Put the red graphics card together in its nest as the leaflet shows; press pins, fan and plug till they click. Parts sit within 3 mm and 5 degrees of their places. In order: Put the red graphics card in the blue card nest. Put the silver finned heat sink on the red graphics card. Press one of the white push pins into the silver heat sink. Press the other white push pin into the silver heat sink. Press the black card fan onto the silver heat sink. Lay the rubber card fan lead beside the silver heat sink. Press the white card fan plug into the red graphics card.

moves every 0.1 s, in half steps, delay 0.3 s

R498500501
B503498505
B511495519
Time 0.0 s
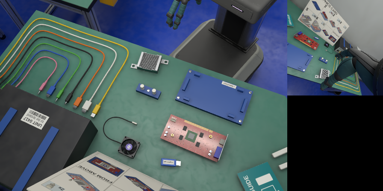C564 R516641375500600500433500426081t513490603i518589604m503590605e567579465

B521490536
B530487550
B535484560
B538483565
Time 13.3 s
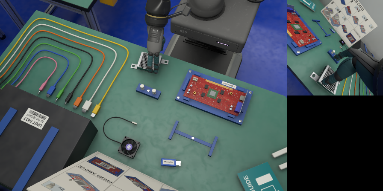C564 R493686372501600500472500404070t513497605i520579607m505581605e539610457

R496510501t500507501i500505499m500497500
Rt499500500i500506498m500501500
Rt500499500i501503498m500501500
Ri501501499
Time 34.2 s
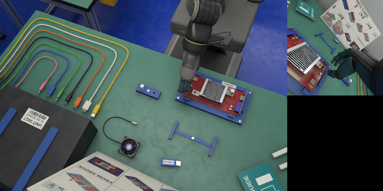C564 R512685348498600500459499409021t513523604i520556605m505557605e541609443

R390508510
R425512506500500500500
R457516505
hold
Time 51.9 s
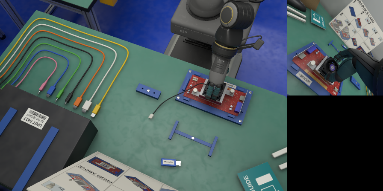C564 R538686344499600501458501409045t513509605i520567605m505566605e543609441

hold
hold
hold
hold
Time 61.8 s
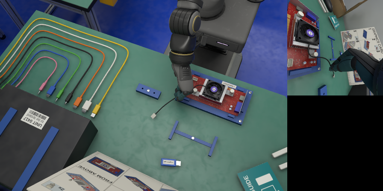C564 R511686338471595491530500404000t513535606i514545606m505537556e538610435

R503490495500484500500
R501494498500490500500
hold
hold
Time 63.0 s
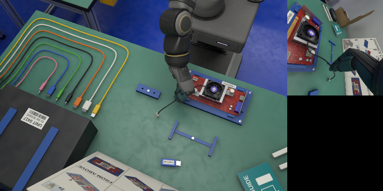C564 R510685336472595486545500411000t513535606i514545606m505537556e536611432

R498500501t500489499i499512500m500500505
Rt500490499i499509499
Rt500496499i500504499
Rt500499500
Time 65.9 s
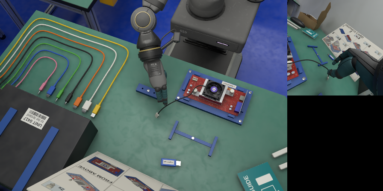C564 R501681334519593469502468405010t513523605i513556606m505537562e530612431

R477502499487526464500
R477506501487524464500
R479512500488522466500
R479524500491520469500
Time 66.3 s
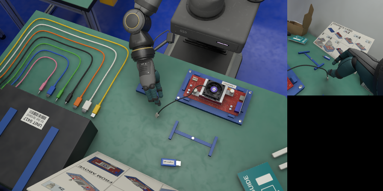C564 R497681334535583457478463410010t513523605i513556606m505537562e526613430

R487548500493514477500
R494568500e473522466
R498568501
R498554501
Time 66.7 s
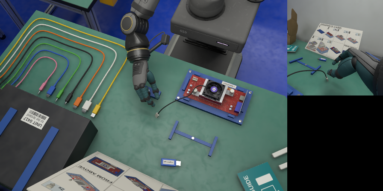C564 R493683333545572447459464417010t513523605i513556606m505537562e522615427

R498530501
hold
hold
hold
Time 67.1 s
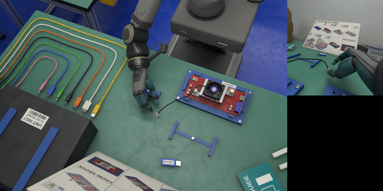C564 R493694334546570445456464418010t513523605i513556606m505537562e519619423

R503504491500502500500
R509508481498502501500
R509510476
R508510479
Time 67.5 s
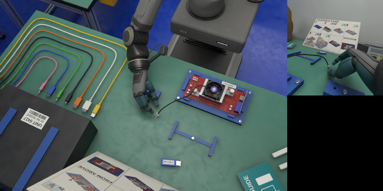C564 R493695334546570445456464418010t513523605i513556606m505537562e519619422

hold
hold
R501502498
Rt499503500i500496500
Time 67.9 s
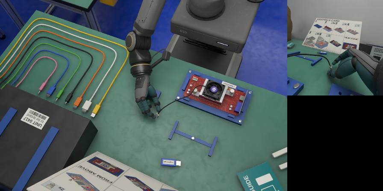C564 R494696330545569444455463418010t513524605i513556606m505537562e518620420

Rt499505500i500493500
hold
Rt499505500i500493500
Rt500505500i501493500
Rt500505500i501493499
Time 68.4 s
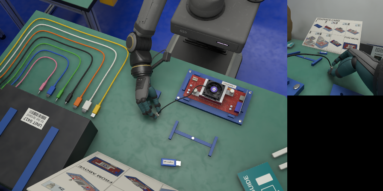C564 R495697329545569444455463418003t513528605i513550606m505537562e518620420

Rt500505500i501495499
Rt500503498i501494498
Rt501508497i501492497m500500498
Rm500500497
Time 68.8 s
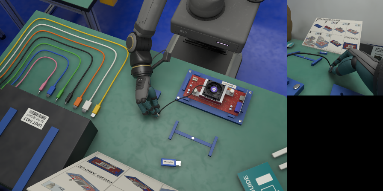C564 R495697329545569444455463418000t513531605i514545606m505537562e518620420

Ri502491497
Rm500500497
R500496500
R500484500
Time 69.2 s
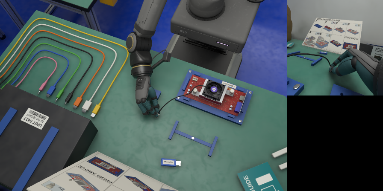C564 R495697329545569444455463418000t513532604i514544606m505537560e518620420

R501468502m500500497
R507452508501500496500
R518446518504498493500
R539458538510494484500
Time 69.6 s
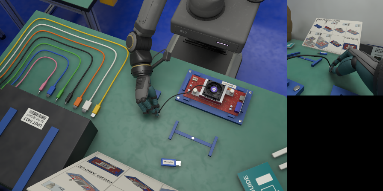C564 R495694329545569444455463418000t513532604i515544606m505537557e519619421

R562476559516492476500
R577492575520490471500
R583498579522490470500
R583502581522490470500
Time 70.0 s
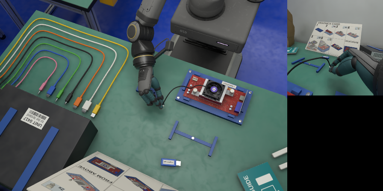C564 R501687335552568448454471416000t513532604i515544606m505537555e525614428

R580504578520490471500
R569510569517490474500
R554516553514492479500
R533522532510494486500
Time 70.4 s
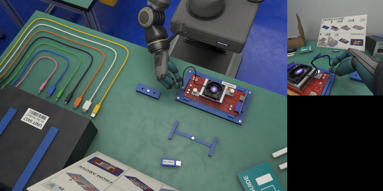C564 R516687350566563460455490411000t512532604i515544606m505537555e533610437

R515522516
R506516505
hold
R500502500
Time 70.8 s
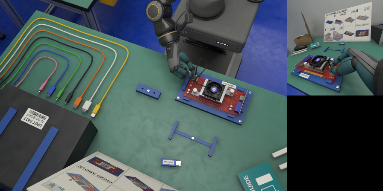C564 R524690357573559466458500409000t512532604i515544606m505537555e535610439

hold
hold
R498500501501506498500
R498500501503512497500
R498502501505520494500
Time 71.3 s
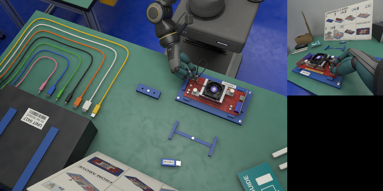C564 R524691357573559467458500409000t512532604i515544606m505537555e535610439

R498502501505524494500
R499502502505524494500
R499502502505522496500
R498504501
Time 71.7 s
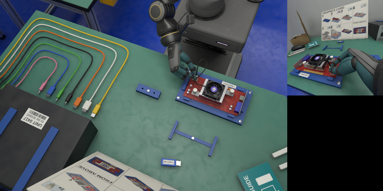C564 R524691357571558461450503414000t512532604i515544606m505537555e537609441

R500506500502508499500
R499508498
R499510498
hold
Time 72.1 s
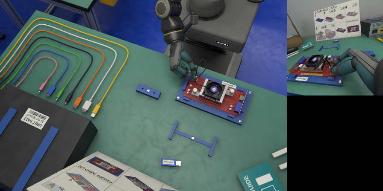C564 R524692357568558455441506419000t512532604i515544606m505537555e539609443

hold
hold
R500496500
R500490500
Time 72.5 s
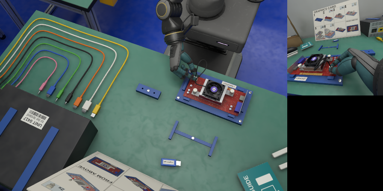C564 R524693357568558454441506420000t513532604i515543606m505537555e539609442

R500490500
R498492499
R498496499
hold
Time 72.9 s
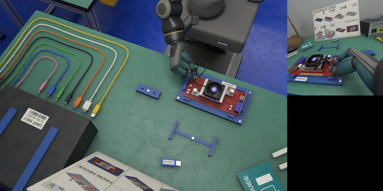C564 R524692357568558454441506420000t512532604i515544606m505537555e540609443

hold
R500498500501502504500
R500498500502504508500
R499498498505506511500
R499500496505506511500
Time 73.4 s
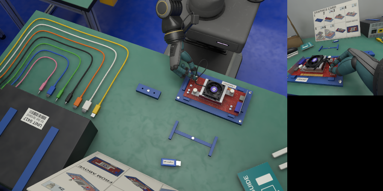C564 R524691357567558454441506420000t512532604i515544606m505537555e540609444

hold
R499500498501502504500
hold
hold
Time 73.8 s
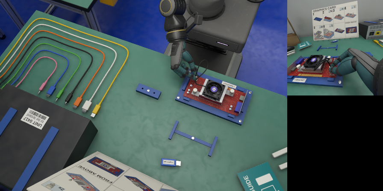C564 R523691357562563454438504422000t512532604i515544606m505537555e542609446

hold
R498492499
R498486501
R498486501
hold
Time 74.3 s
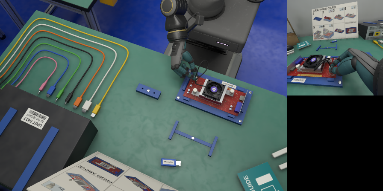C564 R524691357562564454438504422000t512532604i515544606m505537555e543609446

hold
hold
R500506500502500501500
R502514501505500503500
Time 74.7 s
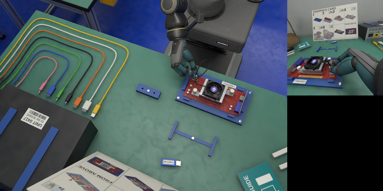C564 R523689357562564454437504422000t512532604i515544606m505537555e544609448

R502516499
R500514500
R498510499
R498508499
hold
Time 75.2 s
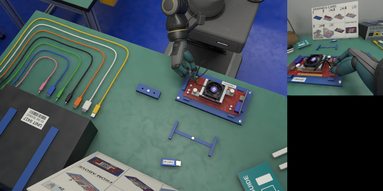C564 R524692357561565455437505422000t512532604i515544606m505537555e543609447

hold
hold
R500496500
R500490500
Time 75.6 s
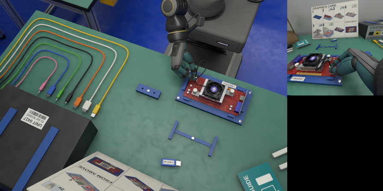C564 R523692357561565455437505422000t513532604i515543606m505537555e542609446

R500490500
hold
hold
hold
R499502498
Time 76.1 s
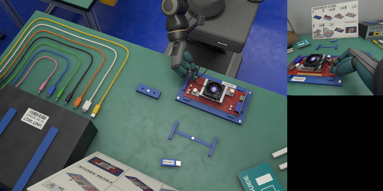C564 R524691357561565455437505422000t512532604i515544606m505537555e543609447

R498506499
R498510499
R498510499
hold
hold
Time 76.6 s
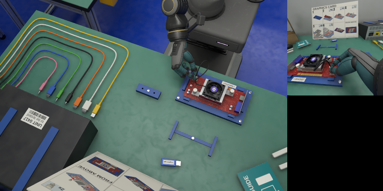C564 R524691357561565455437505422000t512532604i515544606m505537555e543609447

hold
R500496500
R502490499
R502490499
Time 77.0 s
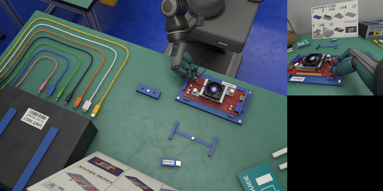C564 R523692357561565455437505422000t513532604i515543606m505537555e542609446

R500492500
hold
hold
hold
